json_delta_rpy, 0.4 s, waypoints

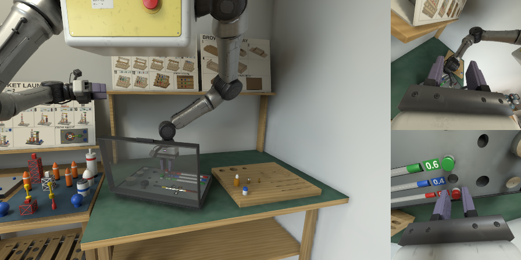R 273 -14 57, 0 0 -100, 18 98 1, 25. L 255 250 391, 47 -88 0, -76 -41 50, 47. Base. Camera -562 -199 422, 97 7 -22, 7 -100 2

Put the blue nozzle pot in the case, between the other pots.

{"right": {"position": {"x": -18.3, "y": -73.1, "z": 51.8}, "rotation": {"roll": -0.4, "pitch": 0.2, "yaw": -2.2}, "grip": 0.30}, "left": {"position": {"x": 0.3, "y": -0.5, "z": 0.1}}, "base": {"forward": 0.1, "left": -0.1, "turn_left": 0.0}}
